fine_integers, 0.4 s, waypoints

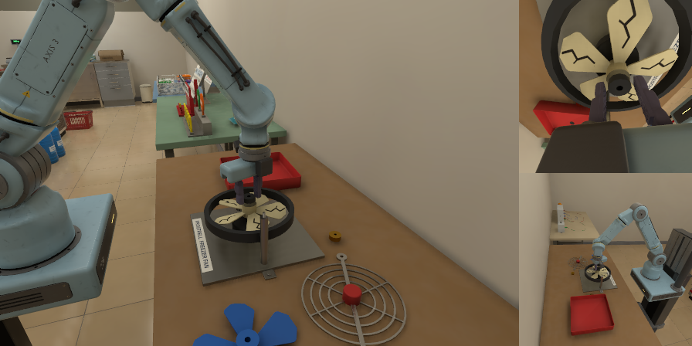R 527 -51 109, 0 1 -100, -94 -33 0, 37. Base. Camera 356 -621 429, 28 87 -41, 95 -31 -2
52713,-5133,10913,-25602,18131,57,3680,0,0,0

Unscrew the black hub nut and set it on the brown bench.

52442,-6768,10810,-14437,27831,23,3680,2,-13,1
